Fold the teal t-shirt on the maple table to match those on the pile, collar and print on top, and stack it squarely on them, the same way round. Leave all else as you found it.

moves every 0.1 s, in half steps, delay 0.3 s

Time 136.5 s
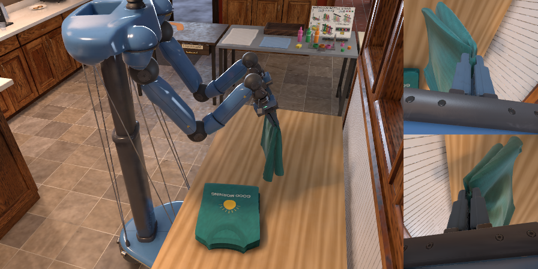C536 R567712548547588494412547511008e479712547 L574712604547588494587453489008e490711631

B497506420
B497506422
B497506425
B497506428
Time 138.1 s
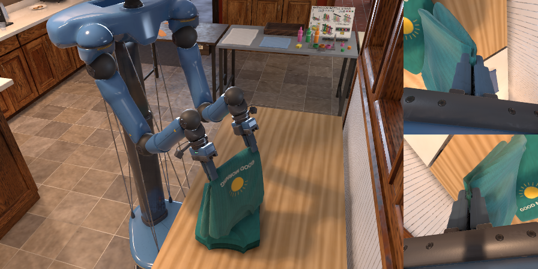C536 R497712473531588465441547566008e429712529 L538712510531588465559453434008e493711585

hold
hold
hold
hold
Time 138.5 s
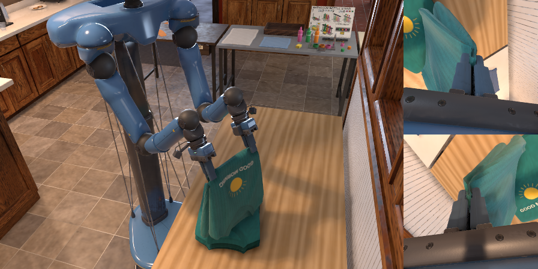C536 R497712473531588465441547566008e429712529 L538712510531588465559453434008e493711585

hold
hold
hold
hold
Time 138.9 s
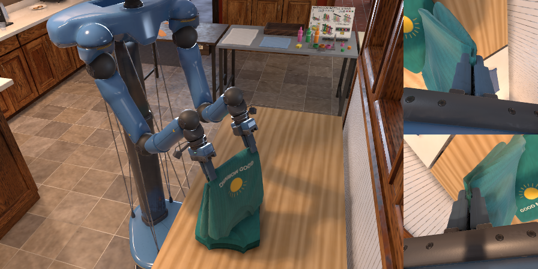C536 R497712473531588465441547566008e429712529 L538712510531588465559453434008e493711585

hold
hold
hold
hold
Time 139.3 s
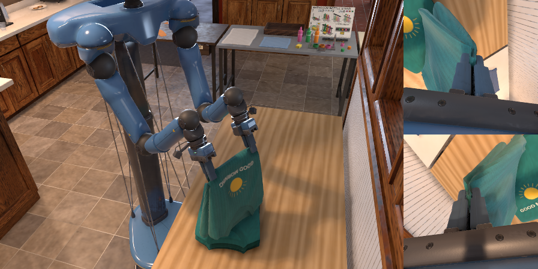C536 R497712473531588465441547566008e429712529 L538712510531588465559453434008e493711585

hold
hold
hold
hold
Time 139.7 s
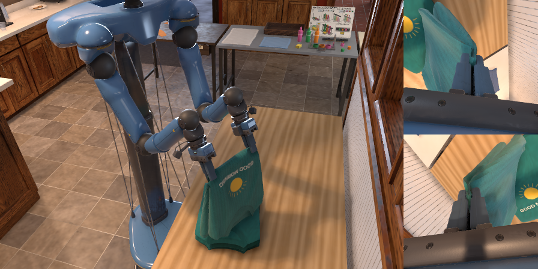C536 R497712473531588465441547566008e429712529 L538712510531588465559453434008e493711585

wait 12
R497498500501502499500 L500500497500502500500
R496498499501504499500 L501500496501504499500
R496498499501504499500 L500500494501504499500
R494498497501504499500 L500500492501504499500
R494498497501504499500 L500500489501506499500
R494498497503506497500 L501498487501506499500
R491500498503508497500 L502498486501506499500
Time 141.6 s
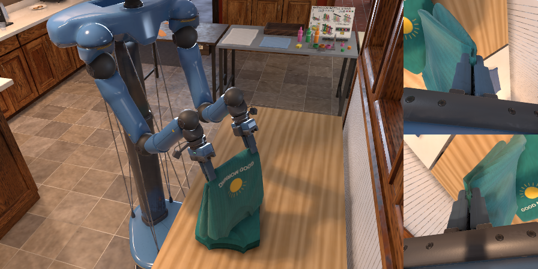C536 R496712472531588465443547568008e429712529 L539712508531588465557453432008e493710585

R490500496503508497500 L501498484501508499500
R490498496503508497500 L501498482501508499500
R490498496504508496500 L501500482501508499500
R490498496504510496500 L499500480501510499500
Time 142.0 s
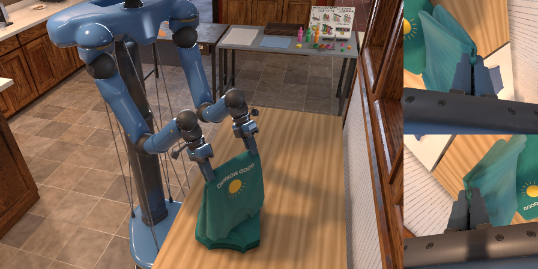C536 R494712471531588465447547571008e428712529 L539712505530588464553453429008e494709583

R488498495504510496500 L500498479503512497500
R488498495504510496500 L500498476503512497500
R488500495504510496500 L502498474503512497500
R488500495504512496500 L500498473503512497500
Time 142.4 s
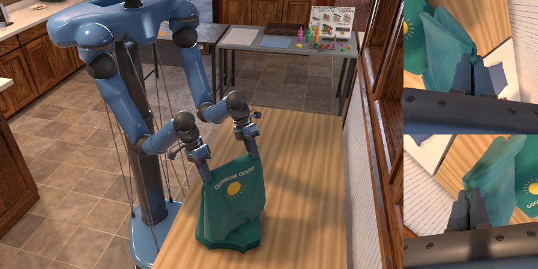C536 R492712470531588465454546576008e427713528 L539712501529589463547454425008e495707580

R488498495504512496500 L500498473501512499500
R488498495504512496500 L499498472501512499500
R488500495505512494500 L500498470503512497500
R487500496505514494500 L499500469501514496500
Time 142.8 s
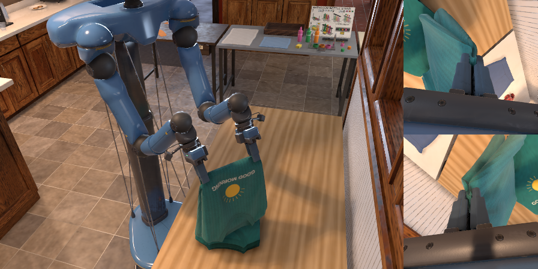C536 R490712469532588466462545581008e426713528 L539712495527589463539455420008e496704576

R487498496504514496500 L499498469501514496500
R488498495507514495500 L499498469503514497500
R488498495507514495500 L499498469503514497500
R491498495505512494500 L496500469501514496500
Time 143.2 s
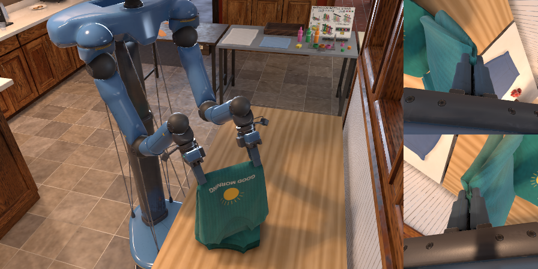C536 R487712468532588466472543586008e425714528 L539712488525589462530455416008e497700572

R490500496505512494500 L497498468501514496500
R490500496504514496500 L496498469503514497500
R490500496504514496500 L496498469501514496500
R491500495505514494500 L496502469501514496500
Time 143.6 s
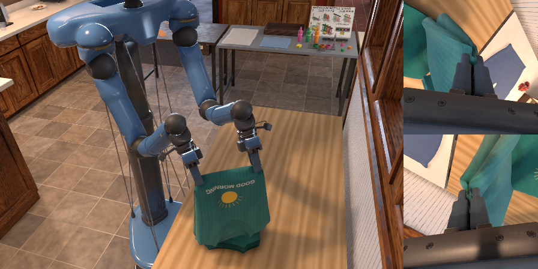C536 R485712467532589467482540590008e424714527 L539712480523589461519456412008e498696568

R493500496505512494500 L496500469500514497500
R493502496504512496500 L494500471501514499500
R493502496504512496500 L496500472503512497500
R493500496504512496500 L496502472501512496500
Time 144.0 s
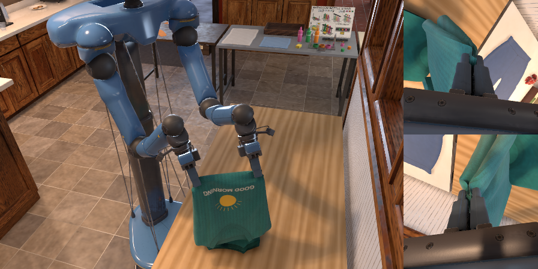C536 R483712465532589467493537593008e423714526 L538712473521589460509457410008e498692564

R494500497504512496500 L496502472501512496500
R494502497504510496500 L495502473500512497500
R494502497504510496500 L495500476500510497500
R496502499504510496500 L495500479500510497500
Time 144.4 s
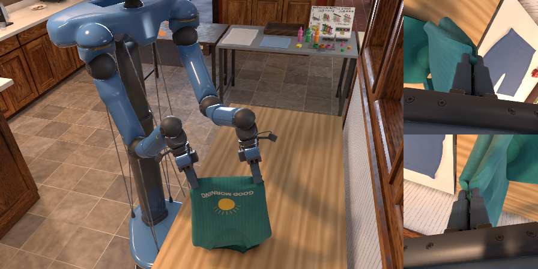C536 R482713464531589467503534594008e422714526 L537713466519589459499459409008e499687560

R496502499504508496500 L495500479500510497500
R496502499503508497500 L493502480500508497500
R496500499503508497500 L495500482501508499500
R496500499503508497500 L497500486501508499500
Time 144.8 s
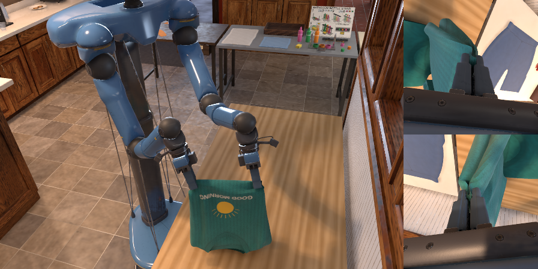C536 R481713464532589467511531595008e421715526 L536714461518589458491459409008e499683557

R499500499503506497500 L497500486500506497500
R499500499503504497500 L497502489500506497500
R497500500501504499500 L498500490
R497500500501504499500 L498498490500504500500
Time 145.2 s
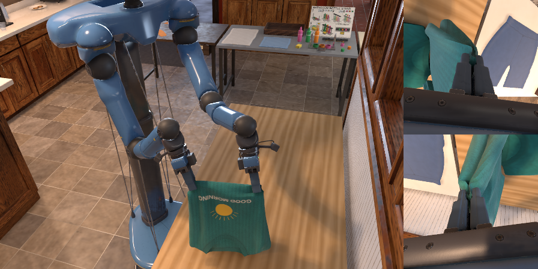C536 R480714463532589467517529594008e420715526 L535714457516589458485460410008e499679555

R499500499501504499500 L498498493
L499500499500502497500
hold
L499498501500500500500
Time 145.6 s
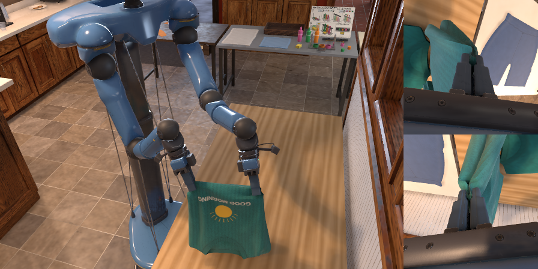C536 R480714463532589468520527594008e420715526 L535714454515589457481460410008e499676553

hold
hold
hold
hold
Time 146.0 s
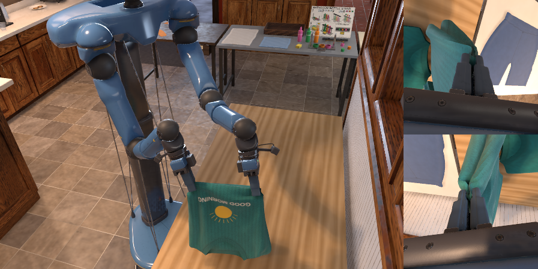C536 R480714463532589468520527594008e420715526 L535714454516589457481460410008e499676553

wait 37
R499498501500500503500
R499500501499502504500 L500500500500500503500
R500500503497502506500 L501502501499502504500
R500500503498502509500 L501500501499502504500
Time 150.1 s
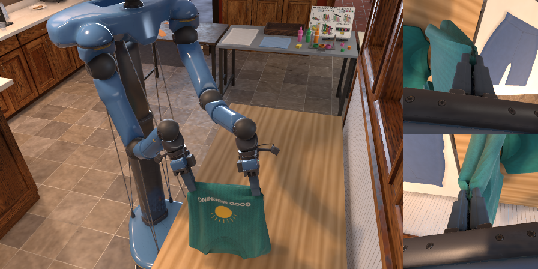C536 R480714463532589468520527594008e421715526 L535714454516589457481460410008e499676553

R500500503496504510500 L500502503499502507500
R501502501495504512500 L500502503499502507500
R501502501495504514500 L499502501499502507500
R499502501494504516500 L499502501498502509500
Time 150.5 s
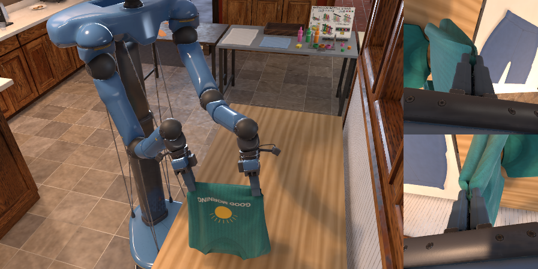C536 R480715463526590466520530593008e422714526 L535715454512589457481459411008e500676554

R499504501494504516500 L499502501498502509500
R500504503494504516500 L500502503499502510500
R500502503494504516500 L501502501499502510500
R500502503494504516500 L500502503498504509500
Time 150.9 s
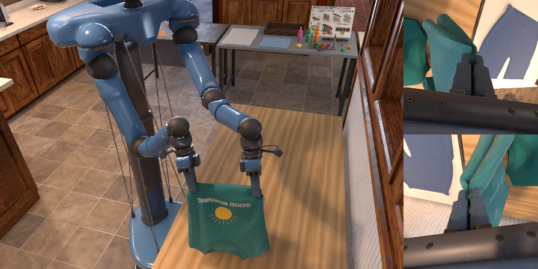C536 R480716463515591461519536591008e426713527 L535716455506589456483457411008e502676554

R499502501495504514500 L499502501498504509500
R499502501495502512500 L499504501498502509500
R500504500495502512500 L500502500499500507500
R500502500496502510500 L499500501500502506500
